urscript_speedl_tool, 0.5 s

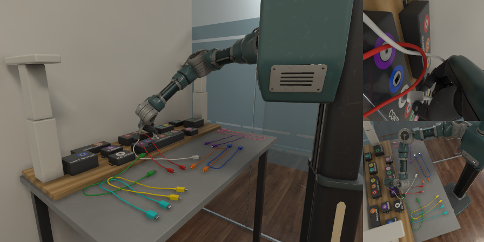R -140 310 1060, 47 64 61, -79 0 62, 6, tips 15 33 124, 15 65 126, 6 43 74, -10 40 66, -22 39 60. Base. Camera 402, 0 23 97, 100 1 0

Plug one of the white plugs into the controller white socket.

speedl(in_tool([0.000, 0.000, 0.000, 0.00, 0.00, 0.00]), a=5)
rq_move(255)
set_thumb([0.003, 0.032, -0.011])
set_index([0.008, -0.037, -0.013])
set_middle([0.000, 0.000, -0.008])
set_ring([0.000, 0.001, -0.009])
set_little([0.001, 0.002, -0.006])
set_base([0.000, 0.000, 0.000])
